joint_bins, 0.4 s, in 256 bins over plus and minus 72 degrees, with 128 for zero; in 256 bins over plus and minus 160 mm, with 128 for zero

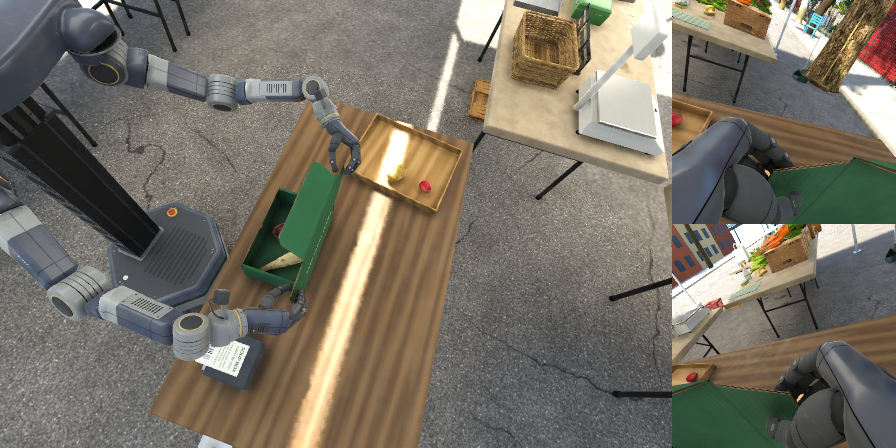R joints 19 66 -30 39 78 -55 15, 753 -119 217, 7 86 -50, 100 -9 -1, 17, tips 15 32 124, 21 63 125, 4 65 125, -12 63 122, -28 65 109. L joints 33 64 -29 43 80 -61 11, 731 255 221, 17 -85 -50, -98 -20 0, 18, tips 15 -30 124, 21 -63 125, 4 -65 125, -12 -63 122, -27 -65 109. Torso joints 539. Base. Camera 873 -298 1015, -10 43 -90, 93 37 7

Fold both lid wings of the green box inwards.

128 128 128 128 128 128 129 39 128 130 128 128 127 128 128 127 127 128 126 128 128 126 128 128 128 128 128 128 128 128 36 128 127 128 128 129 128 128 129 128 128 130 128 128 131 128 128 128 128 128
